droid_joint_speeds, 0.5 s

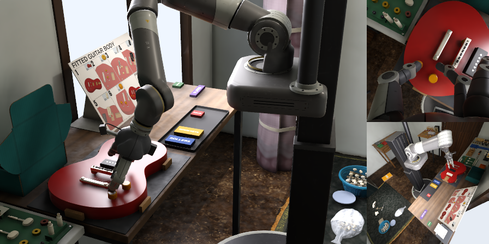R joints 2 65 59 125 82 -69 48, 447 362 86, 44 15 -88, 26 -96 -4, 35, tips 0 -28 175, 30 123 158, 0 30 178, -30 124 157. Torso joints 843. Base. Camera -62 1448 855, 24 -86 -45, -97 -25 -3

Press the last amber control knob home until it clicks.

[0.08, -0.19, 0.15, 0.06, 0.22, 0.02, -0.12, 0.51, 0.000, -0.009, -0.003, 0.000, 0.000, 0.000, 0.000, 0.017, 0.000, 0.000, 0.001, -0.002, 0.001, 0.000, 0.000, 0.000]
